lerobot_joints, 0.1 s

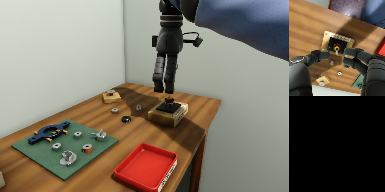R joints 20 -5 -11 88 -4 -108 -128, 794 -62 90, 1 0 -100, -81 58 0, 35, tips 0 -30 159, 15 29 160, -15 28 160. Torso joints 930. Base. Camera 287 188 289, 88 -31 -37, -33 -94 1
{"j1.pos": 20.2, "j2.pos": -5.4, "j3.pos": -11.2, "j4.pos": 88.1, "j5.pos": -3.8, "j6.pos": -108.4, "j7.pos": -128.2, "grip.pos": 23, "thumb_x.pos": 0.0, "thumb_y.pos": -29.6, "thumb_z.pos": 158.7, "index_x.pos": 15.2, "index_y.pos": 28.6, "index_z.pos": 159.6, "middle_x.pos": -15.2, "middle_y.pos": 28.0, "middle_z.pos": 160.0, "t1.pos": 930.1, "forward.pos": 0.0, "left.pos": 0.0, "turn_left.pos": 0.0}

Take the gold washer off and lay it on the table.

{"j1.pos": 19.9, "j2.pos": -5.3, "j3.pos": -11.2, "j4.pos": 86.8, "j5.pos": -4.1, "j6.pos": -106.8, "j7.pos": -128.0, "grip.pos": 22, "thumb_x.pos": 0.0, "thumb_y.pos": -27.4, "thumb_z.pos": 158.2, "index_x.pos": 15.2, "index_y.pos": 26.8, "index_z.pos": 159.6, "middle_x.pos": -15.2, "middle_y.pos": 25.3, "middle_z.pos": 159.5, "t1.pos": 930.1, "forward.pos": 0.0, "left.pos": 0.0, "turn_left.pos": 0.0}
